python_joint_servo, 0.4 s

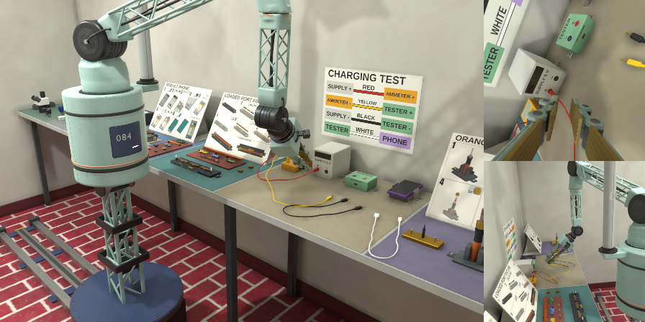R joints -24 65 117 -73 -47 74, 578 503 109, -10 72 -68, 32 -63 -71, 24. Torso joints 325. Base. Camera 1479 -757 670, -66 67 -34, 71 70 -1
arm.servo_j([-0.417, 1.126, 2.045, -1.268, -0.827, 1.296])
arm.gripper.move(0.024)
torso.move(0.325)
base.move(0.000, 0.000, 0.000)

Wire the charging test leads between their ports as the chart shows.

arm.servo_j([-0.416, 1.096, 1.933, -1.402, -0.620, 0.734])
